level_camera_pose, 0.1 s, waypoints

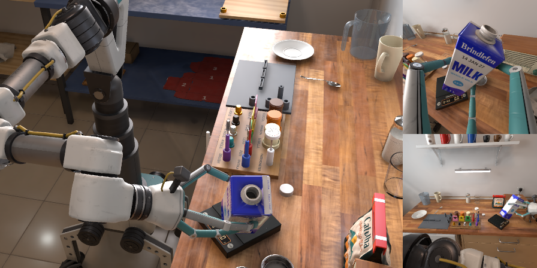R 80 687 605, 87 42 27, 1 53 -84, 73, tips 0 -50 199, 28 25 198, -30 28 198. Base. Camera 1770, 0 63 77, 100 0 0
R520672401587542527501553416073t500500500i500500500m500500500 B500500500

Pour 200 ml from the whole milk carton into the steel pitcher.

R522670411584541534520535408058t500524497i487484496m513481496
